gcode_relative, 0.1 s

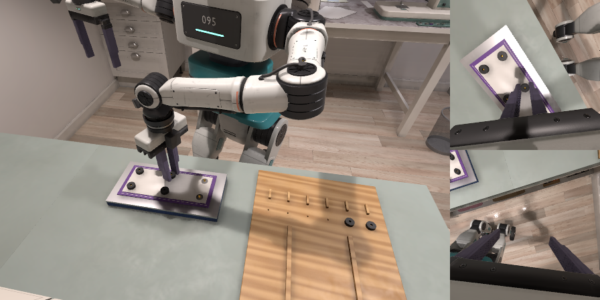R 299 -330 230, 0 0 -100, 0 -100 0, 128. L 439 70 46, -1 0 -100, -100 2 1, 21. Base. Camera 766 479 587, -61 -42 -67, -57 82 0

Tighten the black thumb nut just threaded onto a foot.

T2 G91 G1 X0.0 Y0.1 Z0.0 A-0.3 B-0.1 C-11.0 S0.0
